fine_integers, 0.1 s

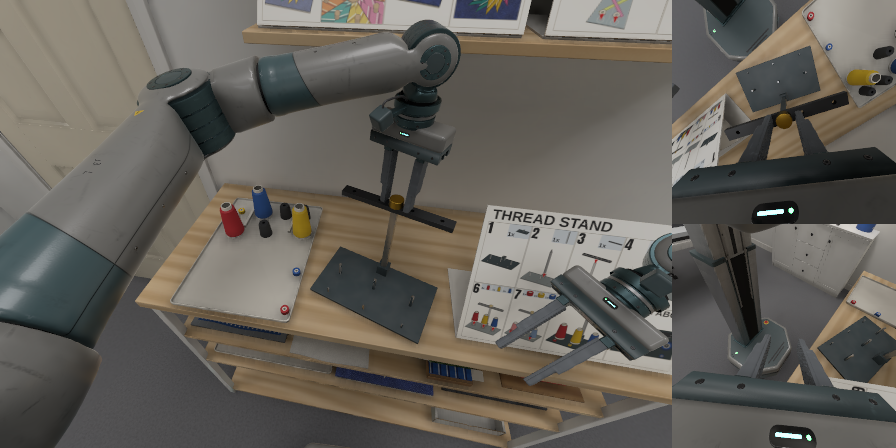R 332 -270 146, -35 69 -64, 89 45 0, 49. L 581 -71 256, -1 1 -100, 55 84 0, 42. Base. Head 6 45. Camera 136 6 625, 70 7 -71, 10 -99 0
33164,-26988,14595,-12196,-19856,-5723,4876,58131,-7112,25630,-8950,-30041,-71,4193,0,0,0,1043,7857

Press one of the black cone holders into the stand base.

33161,-27008,14589,-12198,-19857,-5719,4876,55395,-4621,26039,-8493,-30191,41,4193,-12,-2,-1,1038,7850
